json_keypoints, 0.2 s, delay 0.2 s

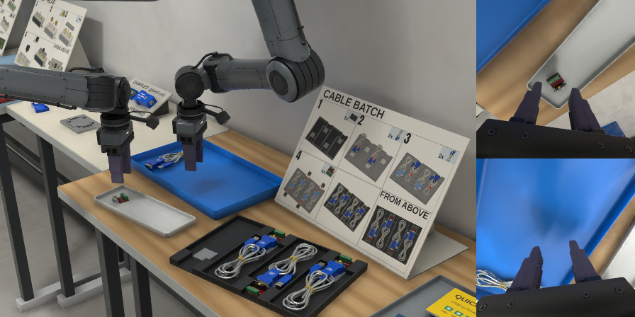R 200 -80 920, 0 0 -100, -100 5 0, 44. L 95 73 927, -1 0 -100, -100 -2 1, 44. Base. Camera -1304 -529 1645, 89 20 -42, 20 -98 -3
{"right": {"points": [200.8, -80.2, 1040.0, 232.2, -81.5, 919.9, 168.8, -78.1, 920.1]}, "left": {"points": [96.0, 73.1, 1047.0, 63.3, 72.5, 927.2, 127.2, 73.6, 926.9]}, "base": [0.0, 0.0, 0.000]}

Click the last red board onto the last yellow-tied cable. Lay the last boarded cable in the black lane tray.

{"right": {"points": [309.9, -20.0, 1040.7, 335.3, -1.6, 920.6, 283.0, -37.7, 920.9]}, "left": {"points": [96.5, 74.7, 1043.6, 70.1, 56.1, 923.7, 121.5, 94.1, 923.5]}}
